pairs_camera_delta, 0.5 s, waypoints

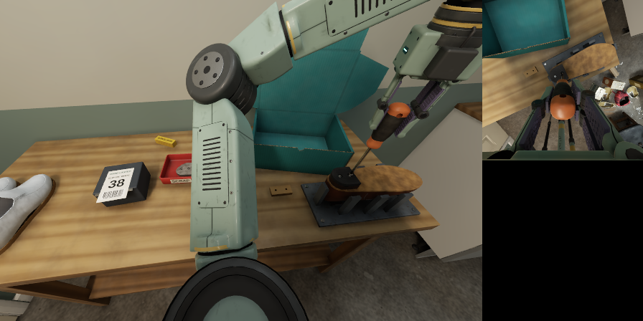R 290 -76 341, 3 67 74, 94 23 -24, 31. Base. Head -4 46. Camera 498, 0 -69 -72

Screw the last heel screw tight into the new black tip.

position x=-1 y=+4 z=+0 rotation rx=+1.3 ry=+45.3 rz=+50.5 grip=-9 | base forward=+0 left=+0 turn_left=+0.0 | head pan=-0.2 tilt=-0.1
